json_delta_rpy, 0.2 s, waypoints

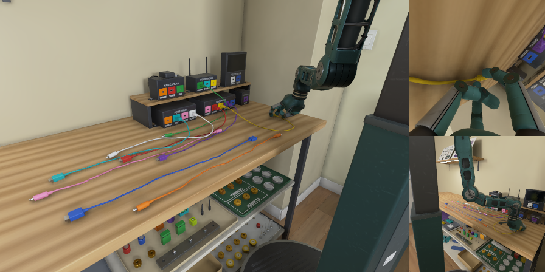R 449 -155 8, 71 7 -70, 70 8 71, 30, tips 0 30 107, 17 10 153, -17 10 153. Base. Camera -311 623 370, 81 -41 -42, -45 -89 1

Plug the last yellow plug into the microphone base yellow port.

{"arm": {"position": {"x": -0.1, "y": 0.0, "z": 0.2}, "grip": 0.04, "thumb": {"thumb_x": 0.0, "thumb_y": -0.2, "thumb_z": -0.7}, "index": {"index_x": -18.0, "index_y": -10.0, "index_z": -8.0}, "middle": {"middle_x": 18.0, "middle_y": -10.0, "middle_z": -8.0}}, "base": {"forward": 0.1, "left": 0.0, "turn_left": 0.0}}
